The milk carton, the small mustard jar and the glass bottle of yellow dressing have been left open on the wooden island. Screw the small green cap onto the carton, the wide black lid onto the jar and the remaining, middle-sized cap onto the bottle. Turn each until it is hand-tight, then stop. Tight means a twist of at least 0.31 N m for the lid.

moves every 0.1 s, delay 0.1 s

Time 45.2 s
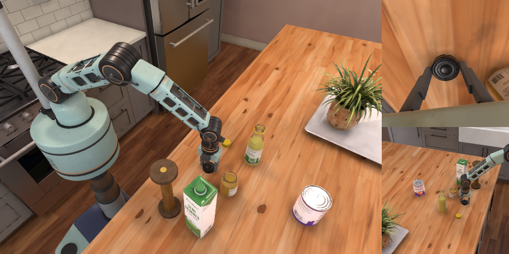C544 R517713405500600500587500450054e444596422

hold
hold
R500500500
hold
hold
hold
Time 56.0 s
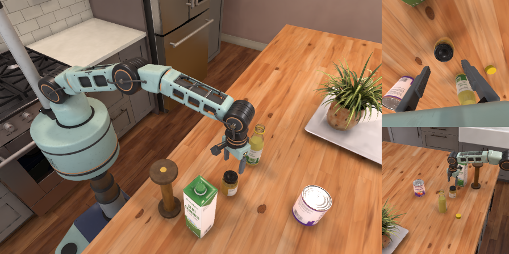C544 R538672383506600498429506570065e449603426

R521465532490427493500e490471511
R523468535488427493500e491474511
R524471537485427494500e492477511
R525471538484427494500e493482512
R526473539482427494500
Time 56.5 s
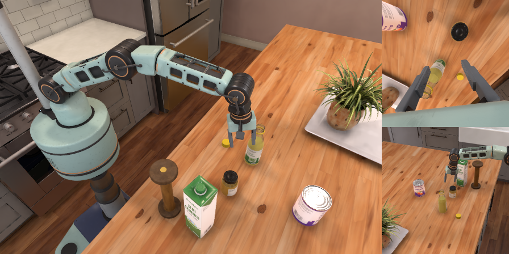C544 R546659395519598495404517478065e446593431

R526474539480429495500
R528476542479432495500
R529481542480439496500
R525493534485455497500
R520505522490472498500
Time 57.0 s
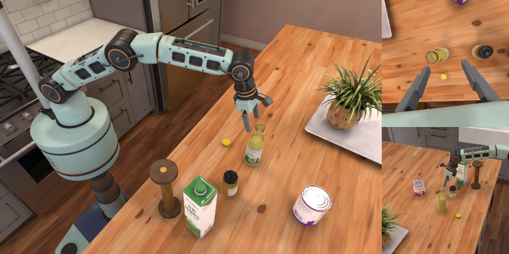C544 R557649412531595493462505408065e447591437

R512510511
hold
hold
hold
hold
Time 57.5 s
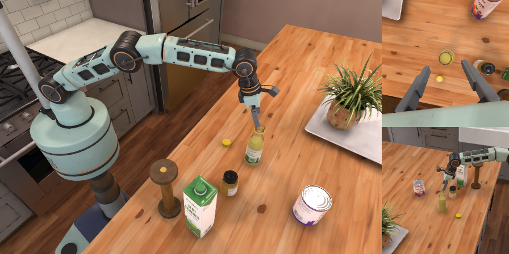C544 R561652416534594492478500402065e448593438

R500500501
hold
hold
hold
R501507499
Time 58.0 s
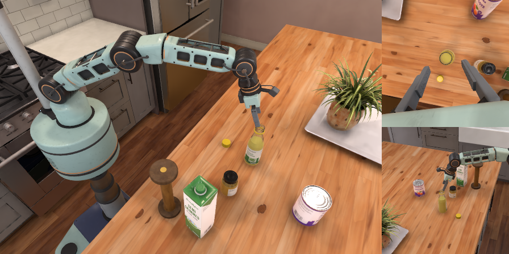C544 R561652416534594492478500402065e448593438

R503516499
R506529498
R509539498
R510541497
R510538498
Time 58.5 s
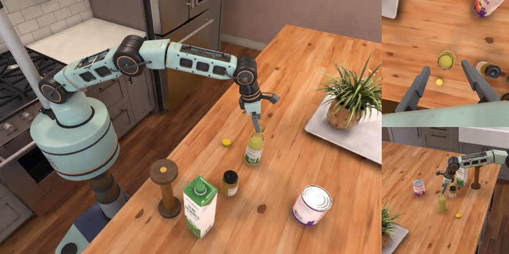C544 R564662415533594492478500402065e451599437

R509530498
R506522498
R503512497
R502505500500500500500
R501502502
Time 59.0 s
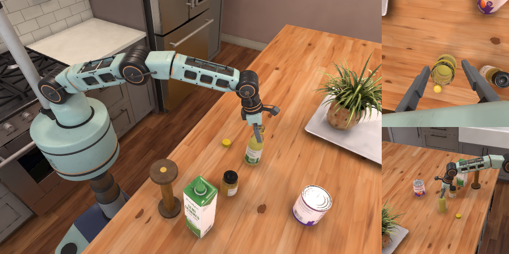C544 R566671414534594492478500402065e454605437

R500500502500500500460
R500500501500500500460
R500500501500500500460
R500500500500500500460
R499499498500500500464
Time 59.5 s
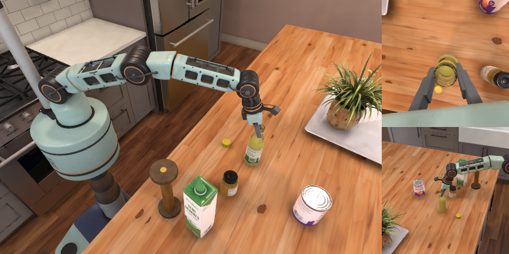C544 R566671415533594492478500402034e454606437

hold
R499499499
hold
hold
hold
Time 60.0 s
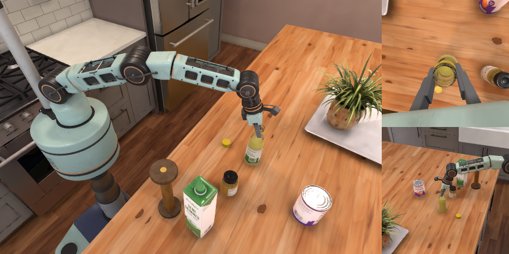C544 R566671415534594493478500402034e454606437

hold
hold
R497492499
R493486498
R479481495
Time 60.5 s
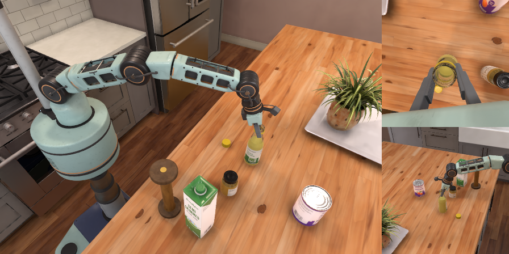C544 R566670414533594492478500402034e453605437

R464482492
R451487489
R446496489
R455505492
R467511494
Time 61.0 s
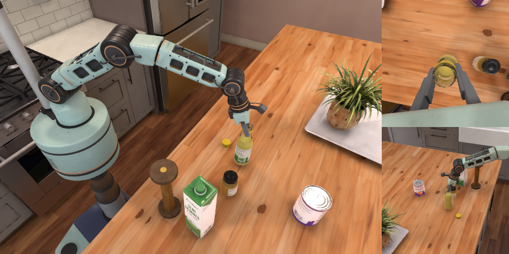C544 R550667411534594492478500402034e441583434

R482512497
R491510498e497498495
R496505499e499501496
R498502499
hold
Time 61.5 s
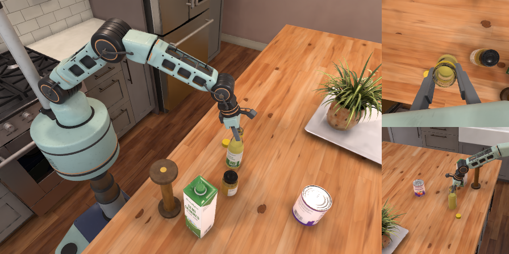C544 R545671410533594492478500402034e439581433

hold
hold
R499500499500500500531
hold
hold
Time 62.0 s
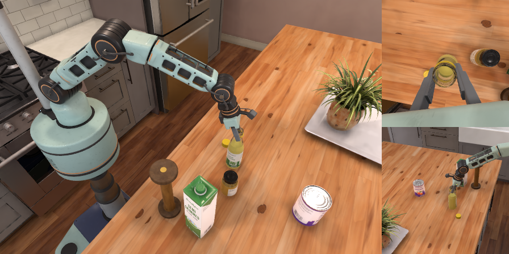C544 R546671410533594493478500402034e439581433

hold
hold
hold
hold
hold
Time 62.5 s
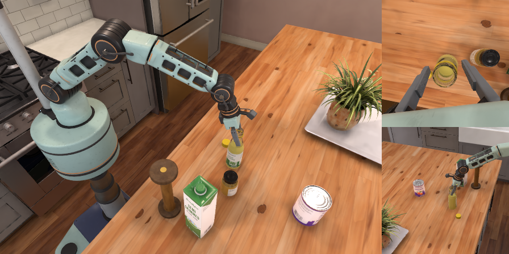C544 R545671410533594492478500402065e439581433

hold
hold
R500500502
hold
hold
hold
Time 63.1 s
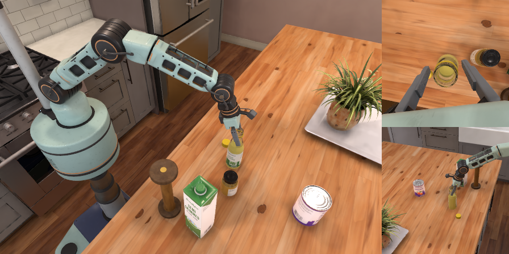C544 R546671410533594492478500402065e439581433

hold
R497489500
R492479502500500500485
R474476508499498501500
R453483515498494503500
R436503522496482507500
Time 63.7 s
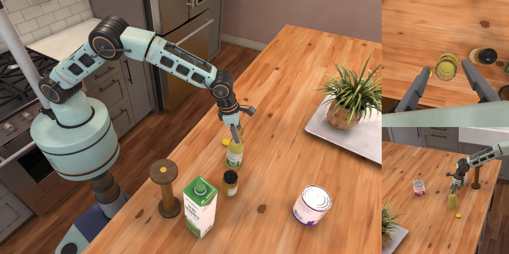C544 R542666412533594492479499402065e434575435

R429523526494470512500
R441544532493459516500
R464557541493452518500
R499560546494449519500
R528556544496448518500
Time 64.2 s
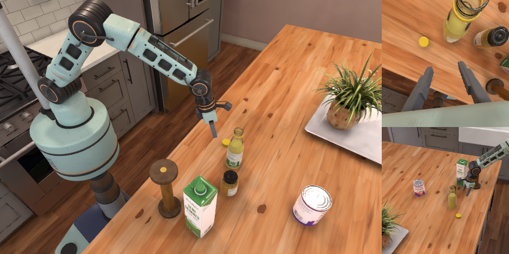C544 R521676421522597495517492402050e427569434

R547551539498452516500
R552548533500459513500
R541542523500471509500
R527534514501483505500e530554504
R513522506500492502500e516531501
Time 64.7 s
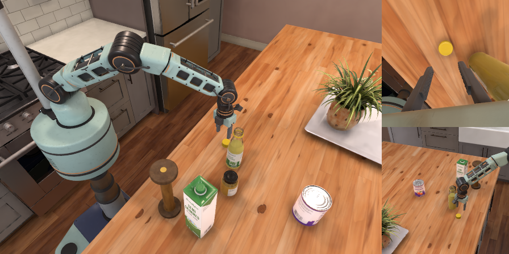C544 R536698437501600500574499432050e451600436

hold
hold
hold
R500500500
hold
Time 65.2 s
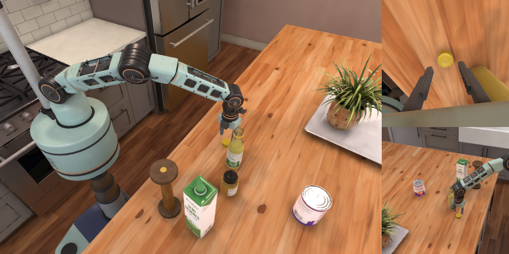C544 R539702438500600500577500436050e452603435

hold
hold
R500499500
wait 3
R500509500
R499519500
R499529500
R499532501
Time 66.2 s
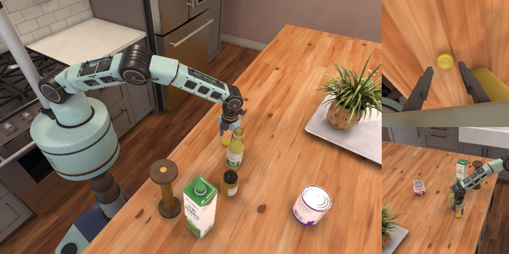C544 R539706438500600500577500436050e453605435

R499527501
R500519500
R500510500
hold
hold
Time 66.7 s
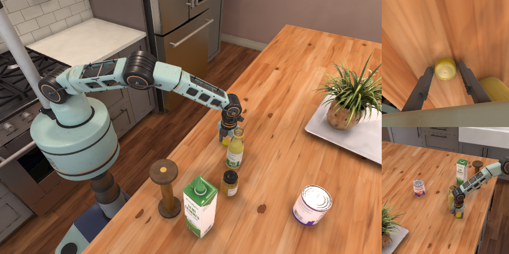C544 R539714438500600500577500436050e455610435

R499500500500500500460
R499499499500500500460
R500500500500500500460
R500500499
hold
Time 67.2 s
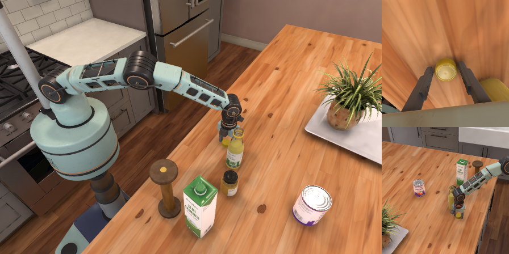C544 R539714439500600500577500436040e455610436

R500499499500500500460
hold
hold
R499500501
hold
hold
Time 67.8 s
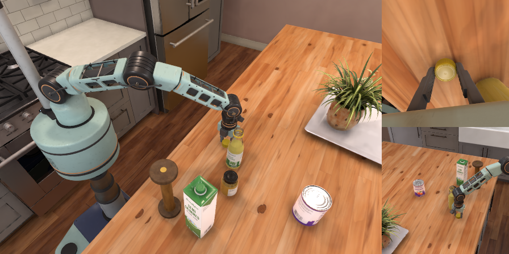C544 R539714439500600500577500436039e455610436

hold
R500489500
R500476500500499500500
R500455500500493500500
R499438500500485500500
R500424500501469500500
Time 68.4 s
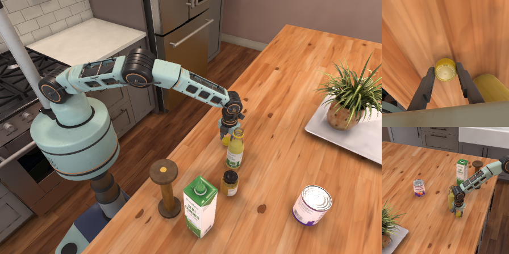C544 R539706439500600500579500438039e453604436

R499416499501455500500
R499413499500444500500
R499412497500439500500
R499414490500437500500e487482490
R499419479500437501500e489490488
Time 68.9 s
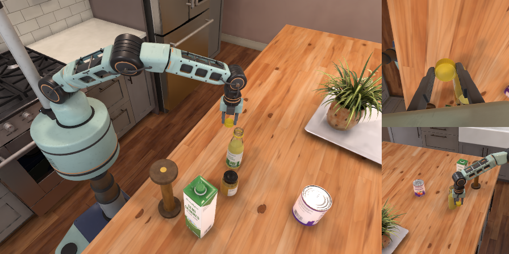C544 R539674438500600500600500497039e446592433

R498438460500443501500
R497458445500451500500
R497479444500466500500
R499492455500479500500
R500498474
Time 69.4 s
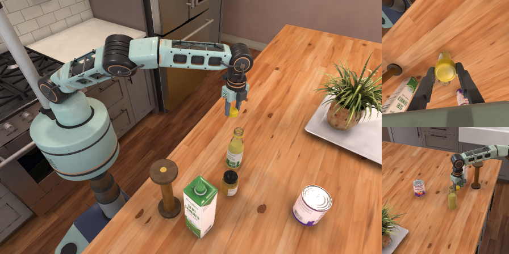C544 R538653422500600500580500561039e444593425

hold
hold
hold
R499500498
hold
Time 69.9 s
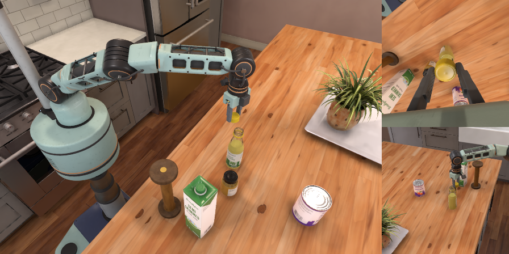C544 R538653417500600500576500565039e444594425

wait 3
R500499500
hold
R502502497
R507506492
R511510486
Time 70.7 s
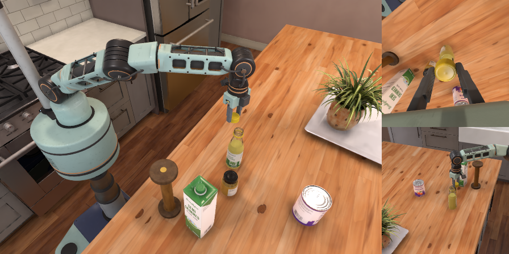C544 R538653417500600500576500565039e444594425

R515514483
R514515484
R509515489
R504513494
R501512497
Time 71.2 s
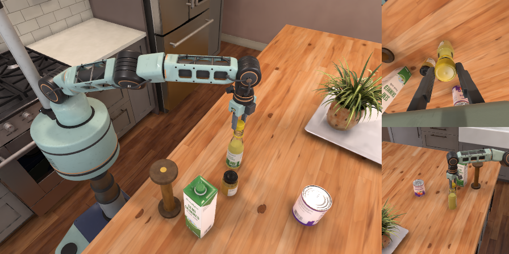C544 R543659411500600500576500565039e450605426

R500512499
R500513499
R500513500
R499512500
R499509500
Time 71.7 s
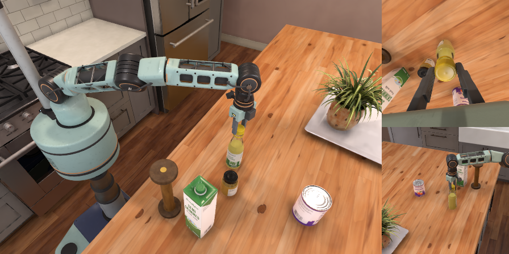C544 R543664411500600500576500565039e450606425

R500506500
R500505501
hold
hold
hold
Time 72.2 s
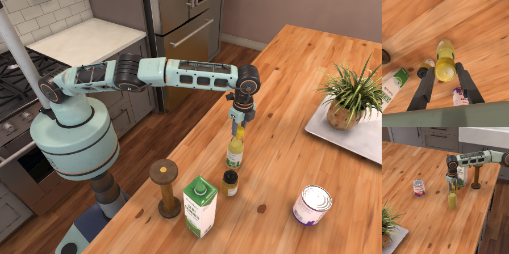C544 R543665411500600499576500565039e450606425

R500507500501511500500
R500509501501523500500
R501511501501540500500
R501512501501553500500
R502513500501564500500
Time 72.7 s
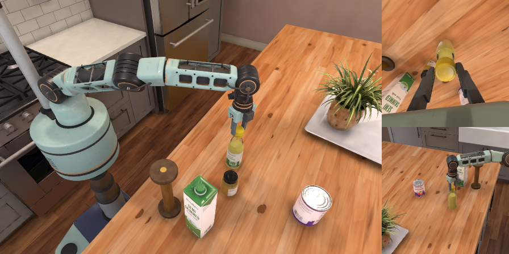C544 R543665411500600499590500543039e450605426

R502513500501571500500
R502513500501574500500
R502513500500576500500e502501502
R502513500500576500500e501502501
R502513500500576500500
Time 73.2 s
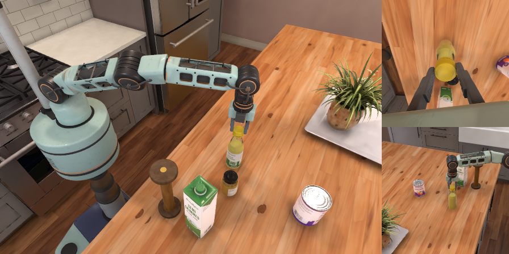C544 R543665411500600500588500452039e451605428

R502513499500576500500
R502513499500576500500
R501513499500577500500
R501513499500577500500
R501513498500577501500
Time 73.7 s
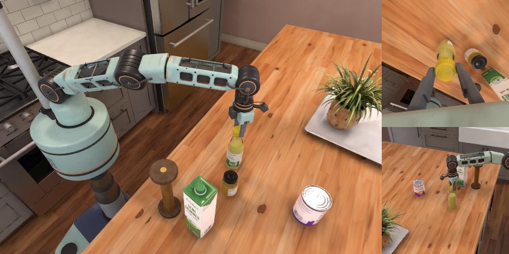C544 R543665411501600500505500400039e451605430

R500514498500576501500
R500517499500576501500
R499521499500576501500
R499525500500576501500
R499529500500576502500
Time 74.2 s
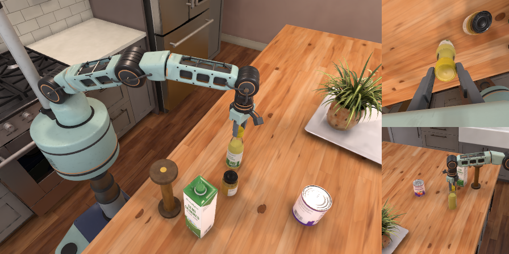C544 R543665410502600500417502444039e451603432

R499531500500576502500e504503504
R500533500501575502500
R499533501501571502500
R500533501501564502500
R500533501501554502500
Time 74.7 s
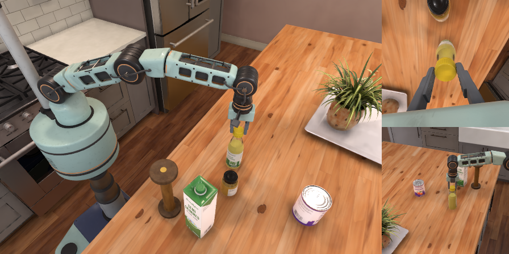C544 R543665410502600500408502539039e452602434

R500533501501546502500
R500533501501537502500
R500533501501531502500
R500533500501524502500
R500533500501518502500
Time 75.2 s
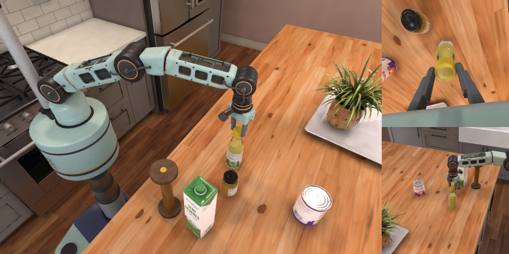C544 R543666410502600499443502582039e452602436

R501532502501512502500
hold
hold
hold
R502532502
